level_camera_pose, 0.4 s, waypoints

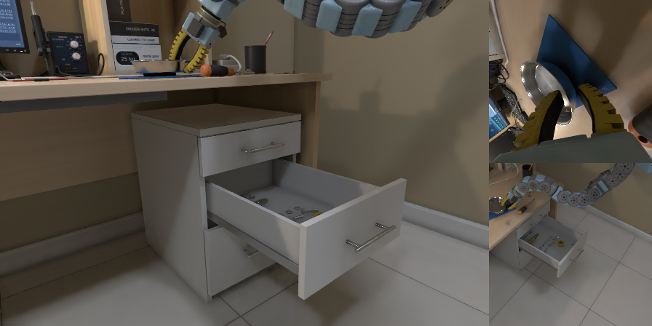R -177 -13 920, -59 80 15, 77 61 -21, 29. Base. Camera 446, -1 28 96, 100 2 0
R456497480441580515577561479029 B500500500

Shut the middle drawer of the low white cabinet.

R457494479441579516577561479028
